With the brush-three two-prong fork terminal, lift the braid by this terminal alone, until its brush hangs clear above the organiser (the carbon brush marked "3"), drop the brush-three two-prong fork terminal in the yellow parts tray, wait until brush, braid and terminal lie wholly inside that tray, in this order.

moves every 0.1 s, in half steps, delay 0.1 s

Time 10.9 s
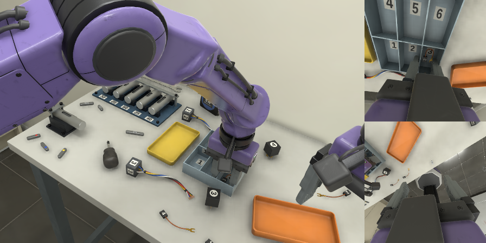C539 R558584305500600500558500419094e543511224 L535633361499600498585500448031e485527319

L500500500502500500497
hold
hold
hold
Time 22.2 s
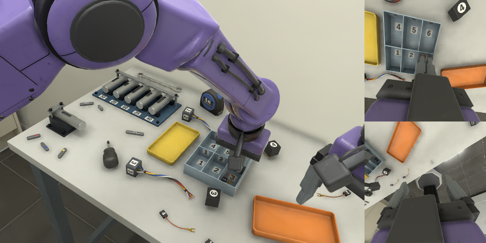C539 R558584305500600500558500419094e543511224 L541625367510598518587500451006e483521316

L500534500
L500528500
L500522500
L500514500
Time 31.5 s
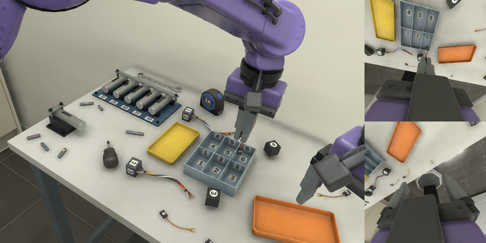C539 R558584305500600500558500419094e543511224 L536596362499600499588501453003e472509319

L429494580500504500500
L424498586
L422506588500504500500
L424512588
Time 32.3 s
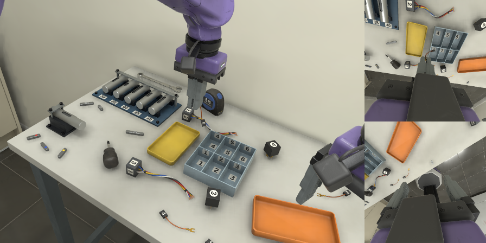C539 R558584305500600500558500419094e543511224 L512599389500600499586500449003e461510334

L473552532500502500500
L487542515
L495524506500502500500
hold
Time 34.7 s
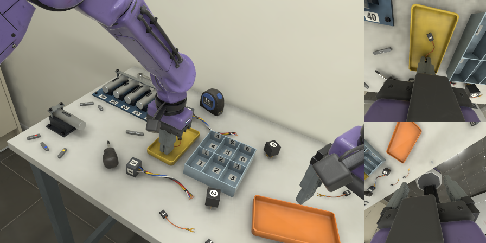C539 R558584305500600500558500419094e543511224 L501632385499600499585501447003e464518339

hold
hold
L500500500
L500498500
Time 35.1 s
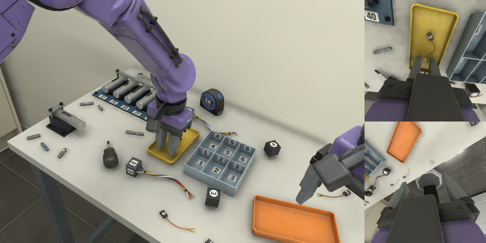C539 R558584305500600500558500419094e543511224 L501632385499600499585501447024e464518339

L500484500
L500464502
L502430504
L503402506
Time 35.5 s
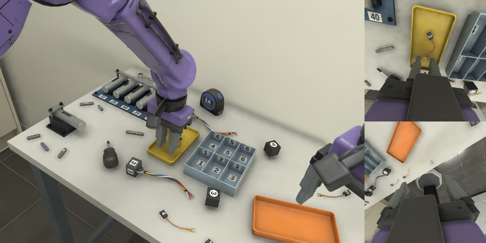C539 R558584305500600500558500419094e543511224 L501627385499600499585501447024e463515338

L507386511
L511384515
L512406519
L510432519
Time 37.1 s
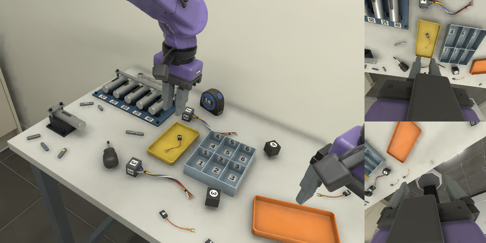C539 R558584305500600500558500419094e543511224 L504604389499600499585501447024e458507333

hold
hold
hold
hold
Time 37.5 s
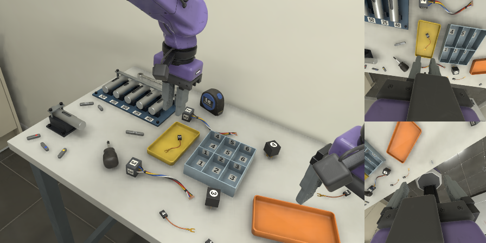C539 R558584305500600500558500419094e543511224 L504604389499600499585501447024e458507333

hold
hold
hold
hold
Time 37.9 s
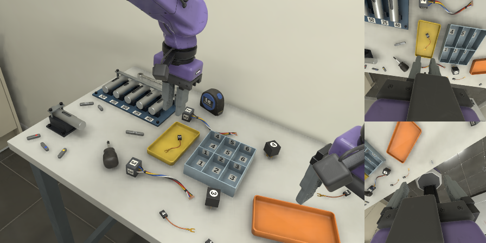C539 R558584305500600500558500419094e543511224 L504604389499600499585501447024e458507333

done
